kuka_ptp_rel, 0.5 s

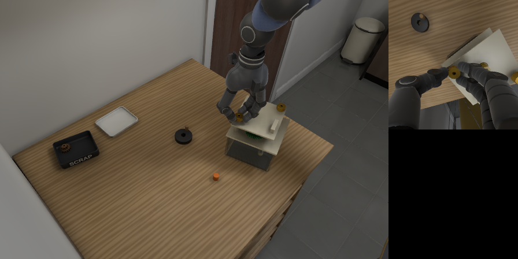R joints 132 30 -120 120 -66 27 -65, 644 -113 175, 1 0 -100, -48 -88 -1, 14, tips 0 -20 176, 15 17 178, -15 16 177. Torso joints 592. Base. Camera 386 428 754, 41 -53 -74, -77 -63 3

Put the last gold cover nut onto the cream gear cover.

PTP_REL {A1 -2.18, A2 1.31, A3 3.00, A4 -0.04, A5 -2.69, A6 -0.94, A7 51.65}
GRIP(0.2)
